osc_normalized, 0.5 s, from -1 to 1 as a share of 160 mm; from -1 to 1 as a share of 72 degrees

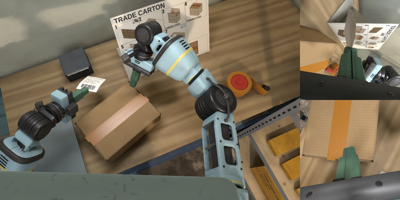R 555 -195 187, -35 44 -83, 79 61 -1, 0. L 578 -17 215, 50 -73 -47, 42 -28 87, 0. Base. Camera 201 -132 967, 32 -12 -94, -36 -93 -1

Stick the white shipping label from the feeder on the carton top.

[0.000, 0.000, 0.000, 0.000, 0.000, 0.000, 1.00, -0.442, -0.108, 0.000, 0.002, -0.001, -0.462, 1.00, 0.000, 0.000, 0.000]
